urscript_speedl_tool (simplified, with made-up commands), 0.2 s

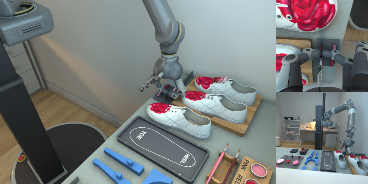R 95 616 730, 1 100 -1, -80 1 60, 1, tips 0 -14 158, 30 112 167, 0 10 160, -30 116 164. Base. Camera 645, -3 63 77, 100 5 0

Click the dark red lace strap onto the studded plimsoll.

speedl(in_tool([-0.008, -0.026, -0.138, 0.10, 0.00, 0.00]), a=5)
rq_move(255)
set_thumb([0.000, 0.000, 0.000])
set_index([0.000, -0.012, 0.009])
set_middle([0.000, 0.000, 0.000])
set_ring([0.000, -0.023, 0.015])
set_base([0.000, 0.000, 0.00])
